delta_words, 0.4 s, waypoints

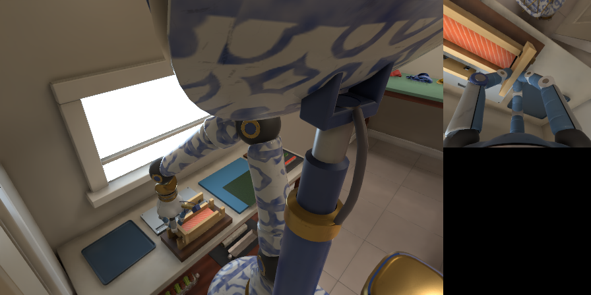R -168 692 590, 2 100 6, -72 6 -69, 6, tips 0 -18 147, 5 5 145, -7 5 145. Base. Camera 798, -1 54 84, 100 1 0

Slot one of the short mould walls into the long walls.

R down 10 close 6t500513495i490492493m510493494 B500500500
